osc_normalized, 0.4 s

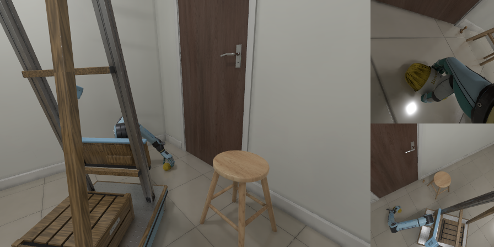R 857 -149 52, -3 5 -100, -18 -98 -4, 80, tips 15 -1 125, 21 94 126, 4 94 125, -12 95 122, -28 96 106. Camera -654 -622 960, 94 18 -30, 17 -98 -5

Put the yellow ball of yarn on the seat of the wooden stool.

[0.002, 0.006, -0.072, 0.000, 0.000, 0.000, -0.23, -0.002, 0.042, 0.004, 0.000, -0.006, 0.001, 0.000, 0.005, 0.000, 0.000, -0.026, 0.000, 0.003, -0.040, 0.019]
